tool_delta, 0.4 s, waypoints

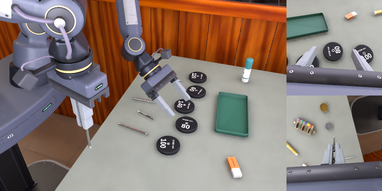R -123 376 412, 0 100 0, -79 0 61, 5. L 97 555 673, 62 64 -45, -59 0 -81, 86. Camera 628, -1 61 79, 100 2 0

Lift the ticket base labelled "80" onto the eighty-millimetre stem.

R500500499500500454495 L497500517500500500497
